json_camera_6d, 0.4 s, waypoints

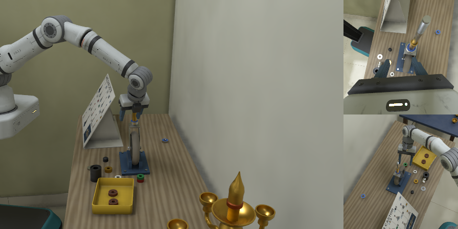R -173 9 1409, -27 64 72, 90 -11 43, 62. Camera 767, 6 -93 -36
{"arm": {"position": [-0.173, 0.009, 1.409], "rotation": [-0.352, -0.763, 0.542, 0.897, -0.110, 0.428], "gripper": 0.062}}

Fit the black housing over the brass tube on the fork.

{"arm": {"position": [-0.278, 0.127, 1.368], "rotation": [-0.353, -0.761, 0.543, 0.897, -0.110, 0.429], "gripper": 0.062}}
